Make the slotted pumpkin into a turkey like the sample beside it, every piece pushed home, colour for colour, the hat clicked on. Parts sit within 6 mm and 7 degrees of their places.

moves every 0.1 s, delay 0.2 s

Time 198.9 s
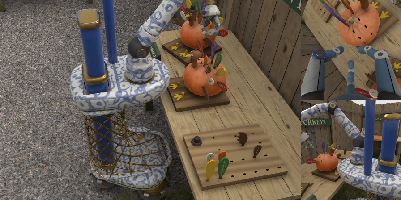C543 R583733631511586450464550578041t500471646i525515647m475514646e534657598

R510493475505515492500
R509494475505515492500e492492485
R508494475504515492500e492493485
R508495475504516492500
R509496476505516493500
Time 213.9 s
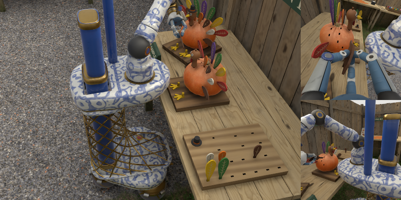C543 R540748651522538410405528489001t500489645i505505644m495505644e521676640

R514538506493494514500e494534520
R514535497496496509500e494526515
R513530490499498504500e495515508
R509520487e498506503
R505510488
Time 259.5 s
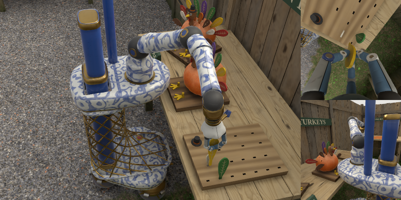C543 R561752455514599500526497403002t500489646i506506644m495506643e539679532

R501473548495490501500e493465551
R501474548495490501500
R501476548495490502500t500517490
R501477549495489502500i485489488
R501478549495489502500
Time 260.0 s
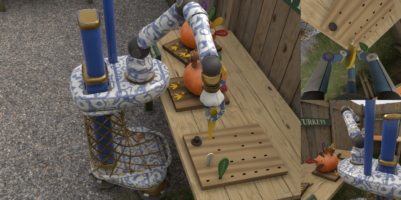C543 R562737480515599492542487410002t500489646i506506644m495506644e535658559

R501479550495489503500e462477541
R501480550494488503500e458480536
R501483545495489502500e454482524
R501486539496491502500e456487514
R501488538496491503500e473495524
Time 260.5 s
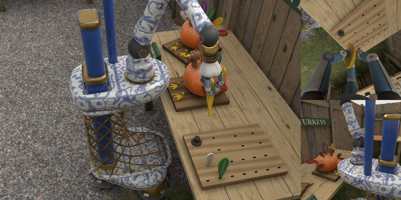C543 R562726507514598484561479423002t500489646i506506644m495506644e515644582

R502487544494489503500e489504546
R502484551493488503500
R501483553493488503500
R501485552493488504500
R502487552493487505500
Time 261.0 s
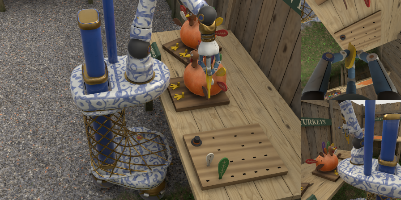C543 R563719531514596476575474439002t500489646i506506644m495506644e502643602

R502488553494487505500
R502489553494488505500
R503490553494488505500
R503492554494488505500
R503493554494488505500
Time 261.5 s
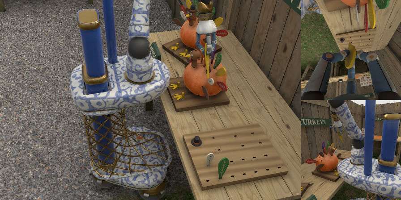C543 R563712559512593467589475462002t500489646i506506644m495506644e492653627

R503494554494488505500
R503496554494488506500
R503498554494489506500
R503499554494490506500
R503501554495490506500
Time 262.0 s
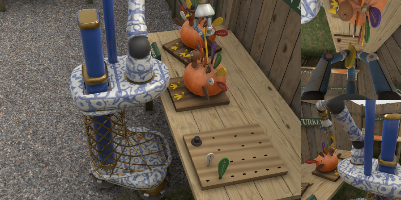C543 R565709585512590459596480484002t500489646i506506644m495506644e481662639

R504503554495490506500
R505505554495490506500
R505508553495491506500
R505512552496492506500e510516513
R506517551496492505500e512519514
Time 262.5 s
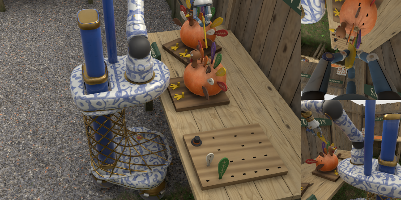C543 R566710615511586451599489504002t500489646i506506644m495506644e479669645

R507522547496493505500e513520514
R507527539497494505500e514519512
R507531527498495504500e511518511
R507532515499496502500e507517509
R507531502500498501500
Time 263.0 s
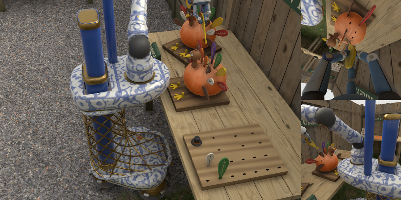C543 R569721642510583445598501519002t500489646i506506644m495506644e486679652

R506526494
R504517493
R502510494
R501506495
R501505496
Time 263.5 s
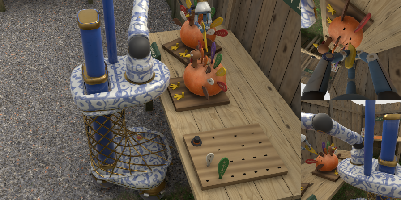C543 R572734642510583444598503521002t500489646i506506644m495506644e488685655

R501503498
R501501499
R500500499
hold
hold
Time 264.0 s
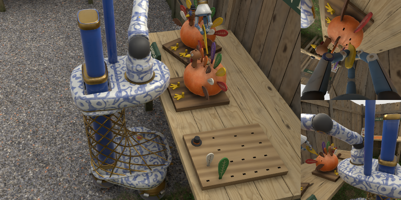C543 R573736640510583445598502521002t500489646i506506644m495506644e488685655

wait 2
R500504501
R499508501500500501500
R499509502499501501500
R499509501499501501500
R500507499
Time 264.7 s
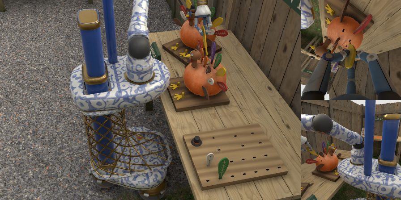C543 R572738640510583445598503521002t500489646i506506644m495506644e488686656

R501505496
R501504495
R501505496
R501504496e499504502
R501503497
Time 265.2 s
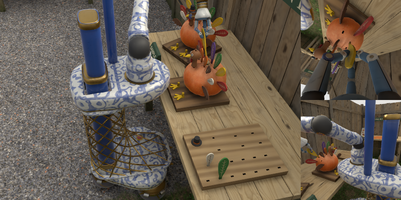C543 R572742639508582444598504520002t500489646i506506644m495506644e488687656

hold
R500500499
hold
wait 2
R500504497
R501507493
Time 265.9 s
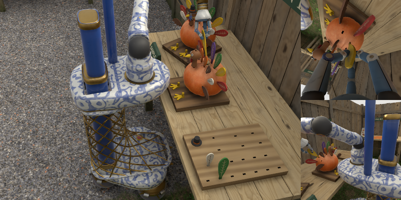C543 R573743638508582444598504520002t500489646i506506644m495506644e488689657

R502508492
R502508492
R501508493
R502508493
hold
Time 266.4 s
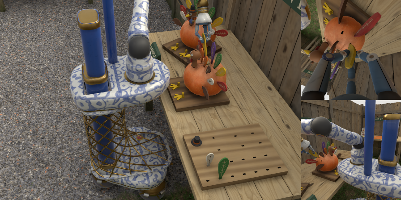C543 R573747635508582444598504520002t500489646i506506644m495506644e488689657

hold
hold
R500500500
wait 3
R500500499t500509496i492494495m508494495
Rt500499500i499500500m501500500
Ri501500500m499500500
Rt500499500i501501500m499501500
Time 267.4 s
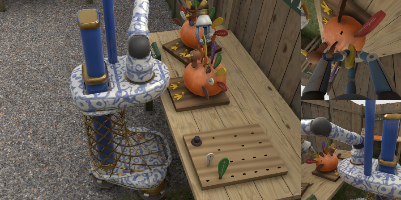C543 R574749633508582444598504520002t500489646i506506644m495506644e489690657

Rt500499499i502501499m498501499
R500499500t500498499
R499493505t500490500i509504501m491504501
R498486511t500486500i515507502m485507502
R497480516i513506502m486506502
R497476518i509504502m491504502e500496498
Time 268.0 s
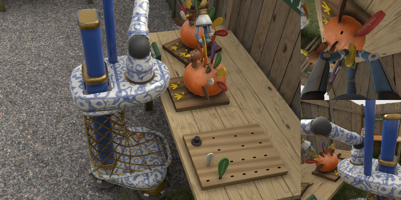C543 R574748634508582444598504520012t500483646i510508644m491508644e489689657

R497476515m495501501e500496498
R497478509e500494497
R496479494501501500500e497490495
R496479478501503499500i501500500
R496481463502505497500t500500501
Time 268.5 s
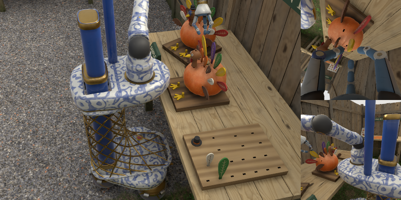C543 R572736642509582444598504520039t500472646i523514647m476514646e488686656

R497484453504507495500
R497488448505509495500e493483490
R497491447505510495500e496486492
R498494446505510494500
R498497445505511494500
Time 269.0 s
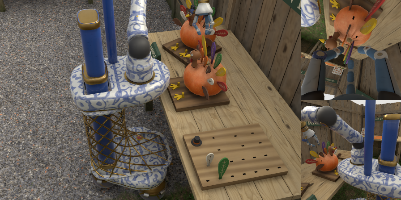C543 R570727622508585449599497510040t500472647i524514647m476514646e484677650

R497499445505512494500
R498500446505512494500e511489490
R498502446505513494500e516489490
R498504445506514494500e520487487
R498505445506514494500
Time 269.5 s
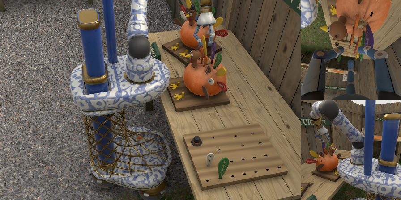C543 R569725592507590457598486488040t500472647i524514647m476514646e487668644

R498506445506514495500
R498508446506515495500
R498509446506515495500
R498510446507515495500
R499511446507516495500e534487463
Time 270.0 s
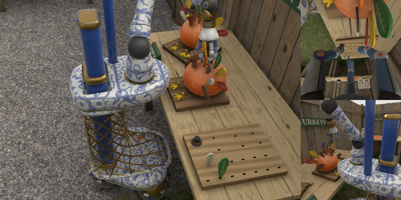C543 R567729563506594467590480460040t500472647i524514647m476514646e500659633

R499512446506516496500e535490461
R498513446506515496500e534492457
R498514447506515496500
R499516447506515497500
R499517448506515498500
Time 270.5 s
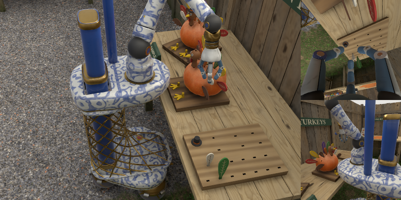C543 R566735534505598478573481434040t500472647i524514647m476514646e518652612

R499518448506515498500e536513454
R499520448505514498500e535518454
R499521449505513498500e532521452
R498523450505513498500e528525450
R499525450505513499500
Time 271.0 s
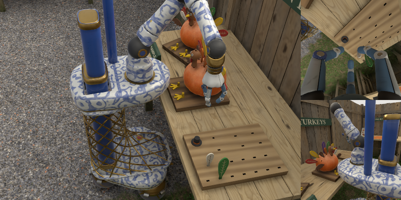C543 R566745506504599489551488415040t500472647i524514647m476514646e537657586

R499527451504512499500
R499528453504511499500
R499531456503510499500
R499533458503508499500
R499531467502505499500e504532464
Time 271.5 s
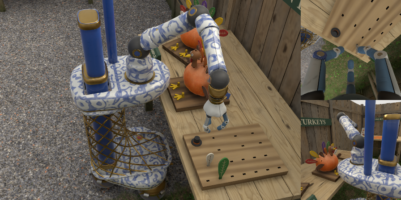C543 R565758480503600498529497404040t500472647i524514647m476514646e549672558

R500528477
R500521487
R500513494
R500506498
hold
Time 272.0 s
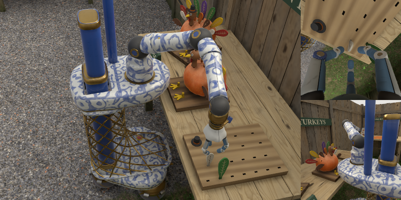C543 R564773464503600501522500402040t500472647i524514647m476514646e551687540

R500500500
hold
hold
R500500500
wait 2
R499507500t500507500i495497500m504498501
R499514500t500512500i490494500m509495501
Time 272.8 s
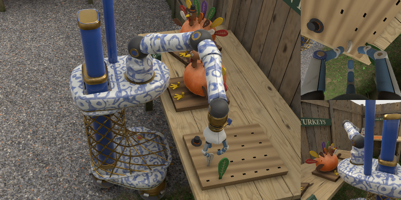C543 R564775464504600501522500402040t500472647i524514647m476514646e551688540

R500517500t500513500i489494500m510494500
R500518500t500512499i489493499m512493499
R500516500t500505498i494496497m507496497
R500511500t500514493i483490490m518490490
R500506500t500522487i475485481m525485481
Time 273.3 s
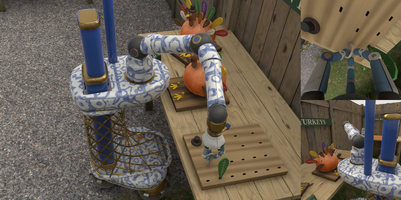C543 R564783464504600501522500402012t500487647i512507647m487507647e551691539

Rt500526483i473483478m527483478
Rt500526482i477483479m523483479
R500500500t500525483i478483480m522483480
R500495500t500524485i479483481
R500488500m521482481
R500481500
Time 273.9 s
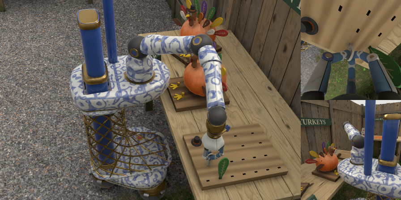C543 R564785464504600501522500402001t500490645i505506643m495506643e552692538

R501476500t500524484i480482482m520482481
R500475500e499491506
R500478500t500523485i477484480m519482482
R500488501
R500496500i478485480m523485480
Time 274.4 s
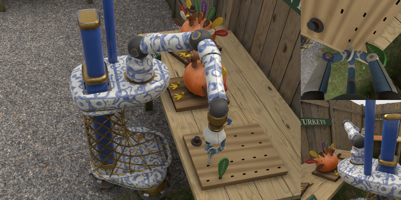C543 R564774464504600500522500402001t500490645i505506643m494505643e551688540

Ri478485481
hold
hold
R502491506500499501500i479485481m522485481
R504482513500497502500
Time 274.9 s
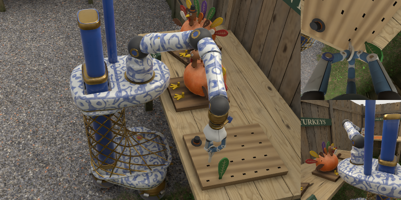C543 R564772464504600501522500402001t500490645i505506643m494506643e550686541

R505476525501494503500
R506475535501492504500
R506475543500490504500
R505477547500488504500e499477544
R503478548499487504500e495478546
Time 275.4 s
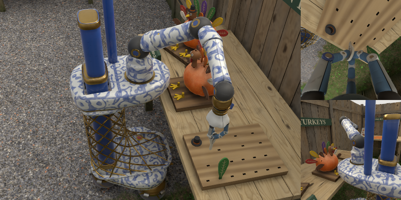C543 R567761477499600501531501405001t500490645i505506643m494506643e551679550

R501478548499487504500e489476546
R499479549498486503500e484475546
R497480549498485503500e479475546
R496480550498485503500e473475545
R494479549497485502500e467476544
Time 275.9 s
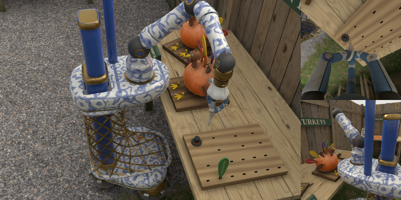C543 R567749503494600496554500416001t500490645i505506643m494506643e546665576

R493480549496485502500
R492480549496484502500
R491481549495484502500
R489481549495484502500e454491539
R489481550495484502500
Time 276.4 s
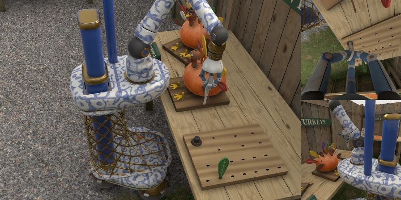C543 R564738529494599487576496436001t500490645i505506643m494506643e526652599

R489482550494484502500
R487482549493485502500
R487482549493485503500
R487483550492485503500
R487485550492485502500
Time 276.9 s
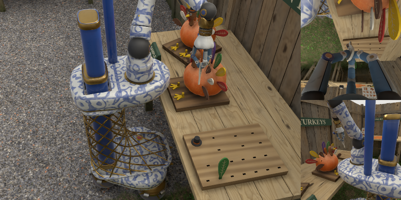C543 R557728556498596473592492462001t500490645i505506643m494506643e500651622

R487486551492485503500
R487487550491486503500
R488489551490486503500
R489492552490487503500
R490495553489488503500
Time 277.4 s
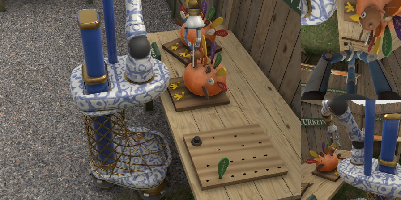C543 R551721580503591459599491487001t500490645i505506643m494506643e475664639

R492499554489489502500e475528514
R495504554489490502500e482528514
R498510553489491503500e490527513
R501516551489492502500e497529515
R504522548489494501500
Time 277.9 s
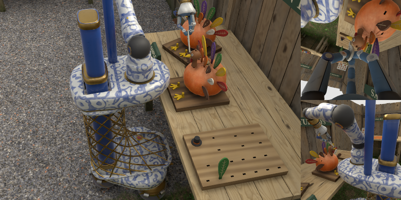C543 R546720611511579440599496513001t500490645i505506643m494506643e459679647

R509528544490496501500
R513534540492497501500
R516538535493498500500
R517540529494499499500e520534515
R518538521497500498500e519531512
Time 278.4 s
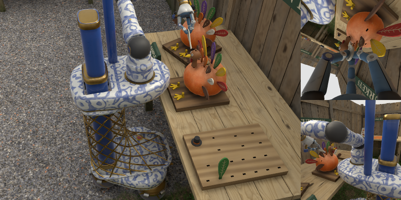C543 R550734635515566427598502522001t500490645i505506643m494506643e462695656

R516533514499501498500e516524508
R511523506500500498500
R506514501500500499500
R503507499
hold
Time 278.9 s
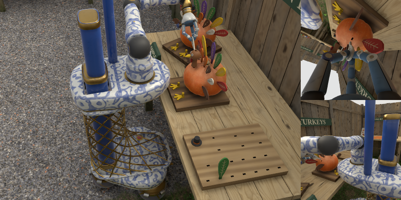C543 R558750643517561423598500521001t500490645i505506643m494506643e472709662

hold
R500500500
hold
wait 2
R501504499
R502509498500501499500
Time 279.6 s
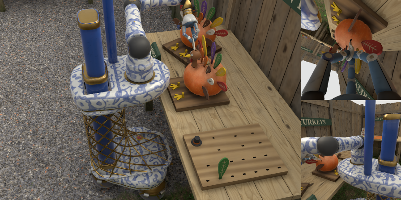C543 R558751643517562423598500521001t500490645i505506643m494506643e473710662

R502508496
R501505495
R501504495
R501503495
R501503495
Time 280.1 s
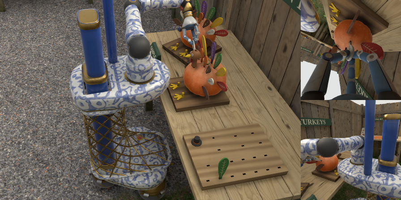C543 R559755642516561423598499520001t500490645i505506643m494506643e473712663

R501502496
hold
hold
R500500500
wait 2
R501503496
R502506492
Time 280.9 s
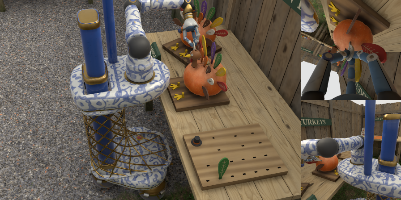C543 R560756640516561423598499520001t500490645i505506643m494506643e473712663

R502506490
R502506490
R502506491e498506500
R502506491
R502503494
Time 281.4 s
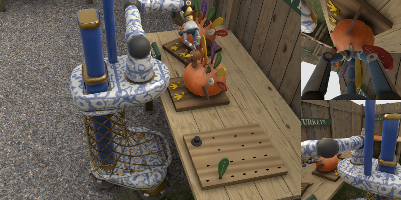C543 R560759636516561423598499520001t500490645i505506643m494506643e473713663

hold
hold
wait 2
R500501498t500512494i488492492m512492492
Rt500499500i499500500m501500500
R501501498i501500500m499500500
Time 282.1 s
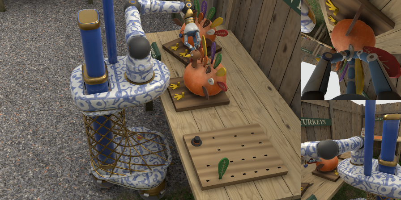C543 R561760634516562423598499520001t500490645i505506643m495506643e472714663

Rt500499500i501500500m499500500
Rt500499499i501500499m499500499
R499499501t500498499i502501499m498501499
R498495506t500490500i509504501m491504501
R497489514t500484501i515507503m485507503
